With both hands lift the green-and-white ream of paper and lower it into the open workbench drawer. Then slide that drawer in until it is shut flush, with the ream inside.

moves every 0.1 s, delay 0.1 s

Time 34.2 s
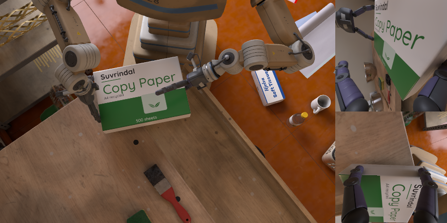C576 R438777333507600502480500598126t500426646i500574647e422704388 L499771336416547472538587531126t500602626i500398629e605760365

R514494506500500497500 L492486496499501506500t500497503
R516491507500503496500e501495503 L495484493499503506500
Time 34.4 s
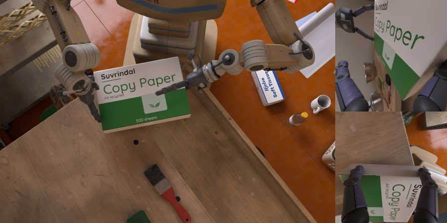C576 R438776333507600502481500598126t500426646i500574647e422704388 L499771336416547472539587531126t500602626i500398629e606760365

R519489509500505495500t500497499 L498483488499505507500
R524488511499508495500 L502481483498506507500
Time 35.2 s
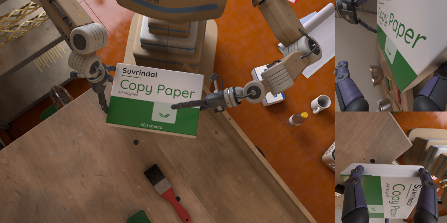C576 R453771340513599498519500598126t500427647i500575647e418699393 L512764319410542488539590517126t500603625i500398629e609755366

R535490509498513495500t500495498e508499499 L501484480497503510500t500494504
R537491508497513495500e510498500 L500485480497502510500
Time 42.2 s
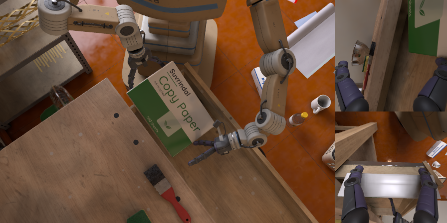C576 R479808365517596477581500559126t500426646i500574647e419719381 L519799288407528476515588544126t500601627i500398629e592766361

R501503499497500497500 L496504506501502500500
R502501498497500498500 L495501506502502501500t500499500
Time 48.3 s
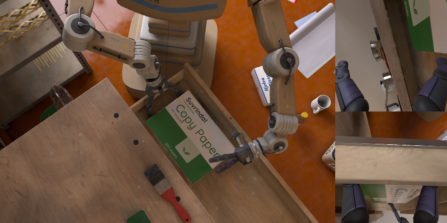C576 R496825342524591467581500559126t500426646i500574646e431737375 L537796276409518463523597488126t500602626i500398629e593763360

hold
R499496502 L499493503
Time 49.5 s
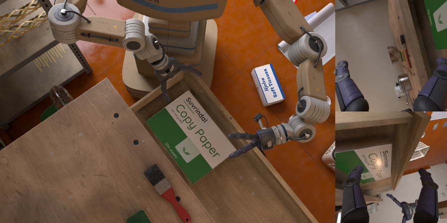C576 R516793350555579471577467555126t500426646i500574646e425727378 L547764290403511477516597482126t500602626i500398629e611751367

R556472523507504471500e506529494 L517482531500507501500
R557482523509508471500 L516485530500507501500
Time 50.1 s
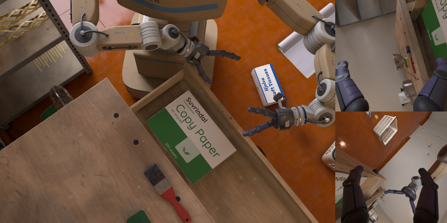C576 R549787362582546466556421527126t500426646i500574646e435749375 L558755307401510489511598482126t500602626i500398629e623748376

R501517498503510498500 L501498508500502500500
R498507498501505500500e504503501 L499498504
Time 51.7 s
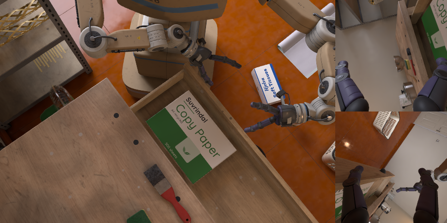C576 R550794360578545456555418515126t500426646i500574646e439758377 L559755310401509491511598482126t500602626i500398629e624747377

R489498488497514500500
R484500484496514501500
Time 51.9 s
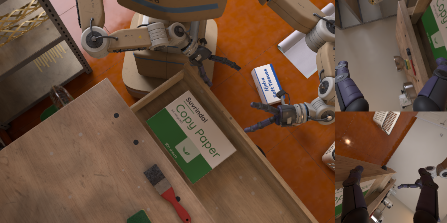C576 R549793358574544449556418511126t500426646i500574646e441759377 L559755310401509491511598482126t500602626i500398629e624747377

R476502476495514503500t500497499e498499499
R469504471494513506500t500494498
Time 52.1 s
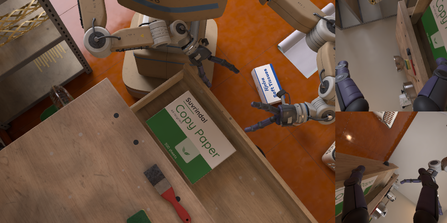C576 R548794357571543443556418508126t500430647i500574646e442761378 L560755310401509491511598482126t500602626i500398629e624747377

R466508468493512507500t500492497
R465515469494512508500t500491496
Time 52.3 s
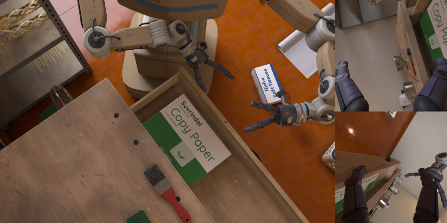C576 R542794351561542433559419503126t500431648i500574646e441761378 L559755310401509491511598482126t500602626i500398629e624747377

R465520471495511508500t500490496
R464520470494511509500t500488495
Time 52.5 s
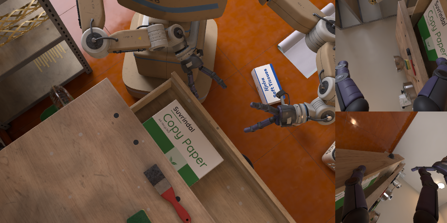C576 R535797344553543427563422500126t500432648i500574646e439762378 L559755310401509492511598482126t500602626i500398629e624747377

R461517467493511509500t500486495
R458514464493511510500t500484494e492489497
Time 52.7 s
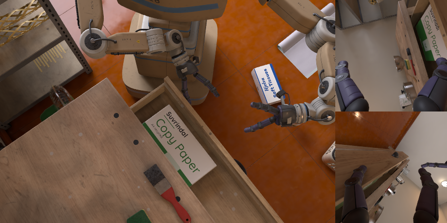C576 R528801339545543422566425497125t500433648i500574646e438762377 L559755310401509491511598482126t500602626i500398629e624747377

R457510463492511510500t500482493
R458508464492510510500t500482492
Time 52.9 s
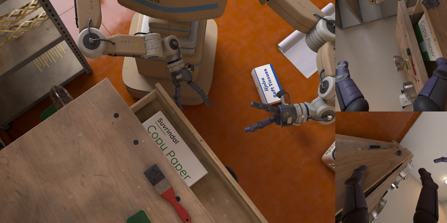C576 R522804334538542418569428495124t500433648i500574646e436761377 L559755310401509491511598482126t500602626i500398629e624747377

R458506466492509510500t500483492
R460505468492508510500t500483492
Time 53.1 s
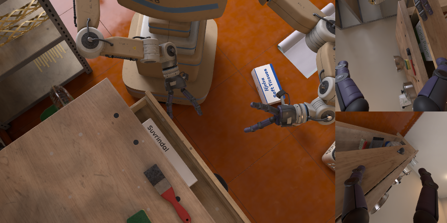C576 R512806324527539412573433492126t500429647i500574646e434759377 L559755310401509491511598482126t500602626i500398629e624747377

R462503470492508509500
R465503473494507508500
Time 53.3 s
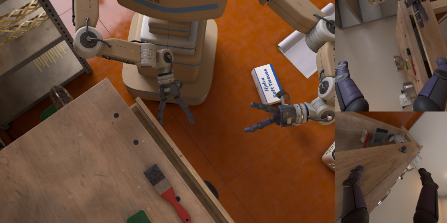C576 R505808318520536409577436491126t500426646i500574646e433757376 L559755310401509491511598482126t500602626i500398629e624747377

R467503476495506508500
R470503479495505507500t500489495
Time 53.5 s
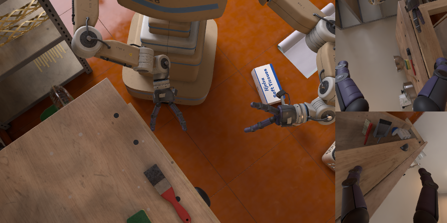C576 R500808313515534407578439490126t500424645i500574646e432756376 L559755310401509491511598482126t500602626i500398629e624747377

R474502482496504506500t500490495
R478502485497503505500t500491496
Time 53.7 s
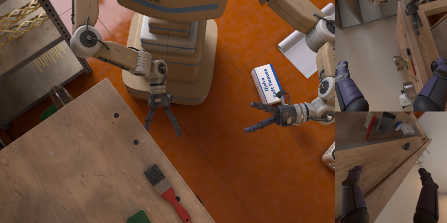C576 R493809308508531405581442488126t500422644i500574646e432755376 L559755310401509491511598482126t500602626i500398629e624747377

R480501487497502505500t500493497
R483501490498501504500t500494497
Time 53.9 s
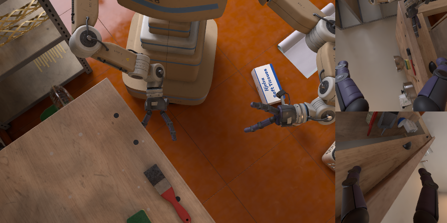C576 R489810305505529405582444487126t500421644i500574646e432755376 L559755310401509491511598482126t500602626i500398629e624747377

R488500493498501503500t500496498
R490500494t500499499
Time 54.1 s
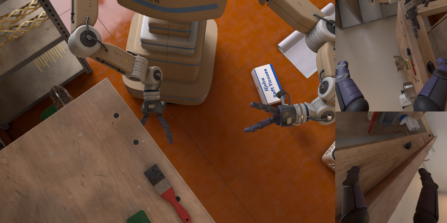C576 R486810303504528404583446487126t500418643i500574646e431754376 L559755310401509491511598482126t500602626i500398629e624747377

R490499493t500499500
Rt500500501
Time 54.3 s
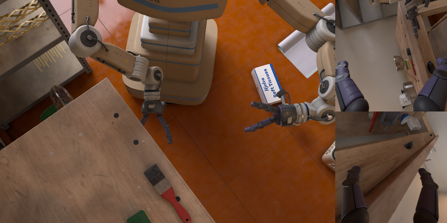C576 R486810303502528404583446486126t500420644i500574646e432755376 L560755310401509491511598482126t500602626i500398629e624747377

Rt500500501
Rt500501500
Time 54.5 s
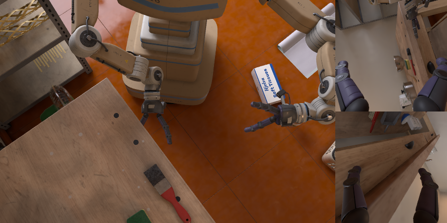C576 R486810303501529404583446485126t500421644i500574646e431756376 L560755310401509491511598482126t500602626i500398629e624747377

hold
R493498494
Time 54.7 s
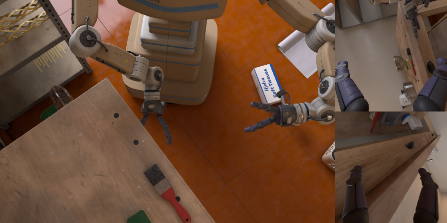C576 R485811303501530404583446484126t500423646i500574646e431756376 L559755310401509491511598482126t500602626i500398629e624747377

R498498498498497501500t500501500e506491499
R506497503500495499500
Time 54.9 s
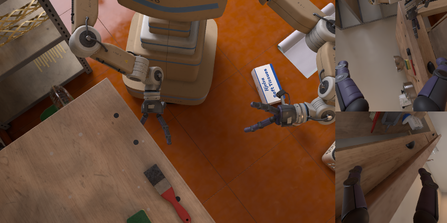C576 R485811303500530405582446484126t500423645i500574646e431756376 L559755310401509491511598482126t500602626i500398629e624747377

R521496515503492497500
R534495526505490494500t500501500
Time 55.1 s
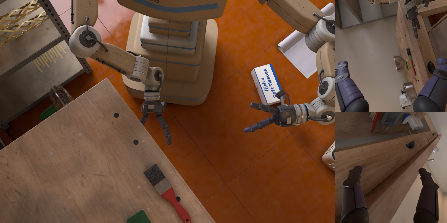C576 R486811303502531405582445484126t500424645i500574646e431755376 L559755309401509492511598482126t500602626i500398629e624747377

R540493532506489493500t500502501
R541492532505489493500 L499498502
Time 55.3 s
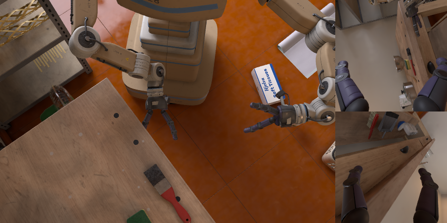C576 R493810308509534406580442487126t500424645i500574646e431755376 L559755310401509492511598482126t500602626i500398629e624747377

R539490531505489493500
R536489528504490494500e509497499
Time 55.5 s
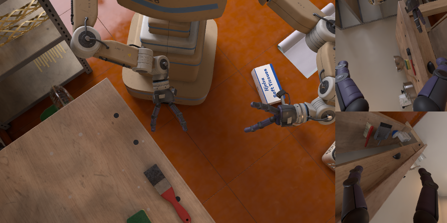C576 R502809315519537409578438491126t500425646i500574646e432756376 L559755310401509491511598482126t500602626i500398629e624747377

R527491522503492496500
R516494514502495497500
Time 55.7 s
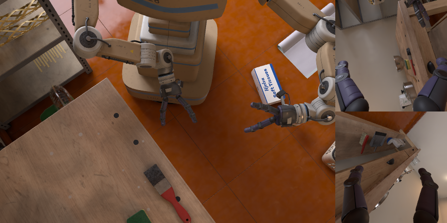C576 R511807321527539412576435495126t500426646i500574646e434756376 L559755310401509491511598482126t500602626i500398629e624747377

R507496507
R502497502500499499500
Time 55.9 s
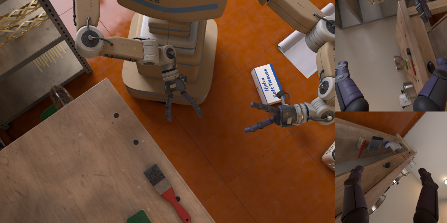C576 R515806324531540414575434496126t500426646i500574646e435756376 L559755310401509491511598482126t500602626i500398629e624747377

L499499503
hold
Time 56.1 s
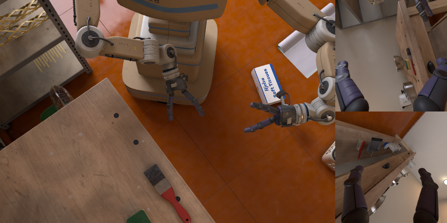C576 R516805325532540414574433497126t500426646i500574646e435756376 L559755310401509491511598482126t500602626i500398629e624747377

L499498502
hold
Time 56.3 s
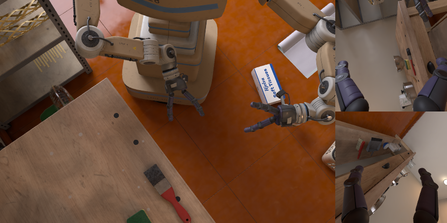C576 R516805325533540414574433497126t500426646i500574646e435755376 L559755310401509491511598482126t500602626i500398629e624747377

hold
hold
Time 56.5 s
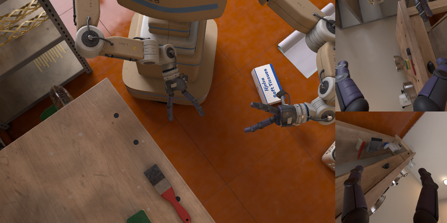C576 R516805325533540414574433497126t500426646i500574646e435755376 L559755310401509491511598482126t500602626i500398629e624747377

hold
hold
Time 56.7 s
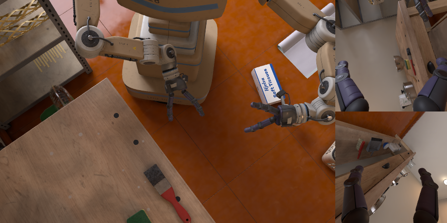C576 R516805325533540414574433497126t500426646i500574646e435755376 L559755310401509491511598482126t500602626i500398629e624747377

hold
hold
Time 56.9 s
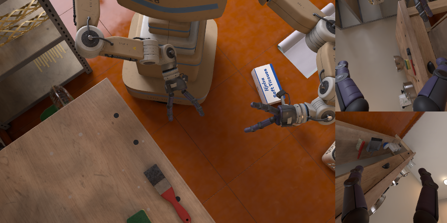C576 R516805325533540414574433497126t500426646i500574646e435755376 L559755310401509491511598482126t500602626i500398629e624747377

done
